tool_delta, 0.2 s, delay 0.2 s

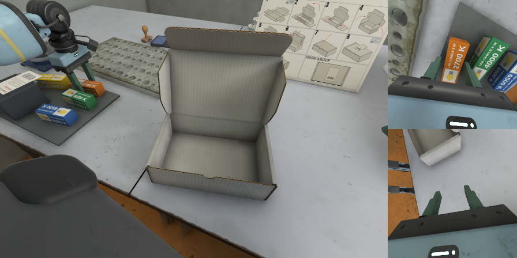R 339 231 176, -46 87 20, 38 0 92, 55. L -381 352 533, 0 100 0, -26 0 -97, 52. Base. Head 33 48. Camera 1145, 0 74 67, 100 0 0

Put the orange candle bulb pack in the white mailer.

R500500500 L500500505500500500479 B500500500
